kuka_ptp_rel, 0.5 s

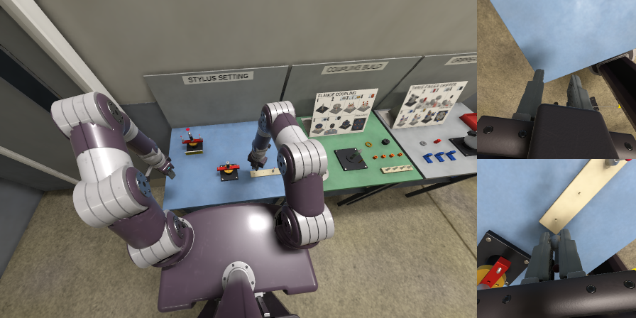R joints -6 50 34 86 0 11 -136, 425 -153 957, -1 0 -100, -61 -79 1, 13. L joints 19 25 32 107 0 15 -54, 373 297 1081, 1 0 -100, -56 -83 0, 34. Torso joints 933. Base. Camera 10 -6 1792, 50 -5 -86, -11 -99 0

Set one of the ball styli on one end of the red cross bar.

R: PTP_REL {A1 -5.60, A2 -3.22, A3 -1.16, A4 1.52, A5 -0.22, A6 2.90, A7 -3.49}
R: GRIP(0.0)
L: PTP_REL {A1 0.04, A2 -0.04, A3 0.02, A4 0.05, A5 0.04, A6 -0.05, A7 -0.08}
